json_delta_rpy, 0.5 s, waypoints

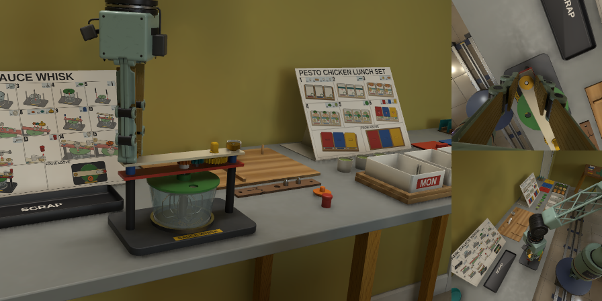R 362 -596 1044, 0 0 -100, -54 -84 0, 35. Base. Camera 651 259 1303, -48 -83 -28, -87 48 6

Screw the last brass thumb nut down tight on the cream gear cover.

{"arm": {"position": {"x": -0.4, "y": 0.4, "z": -0.1}, "rotation": {"roll": -0.1, "pitch": 0.3, "yaw": 46.0}}, "base": {"forward": 0.1, "left": 0.0, "turn_left": 0.0}}
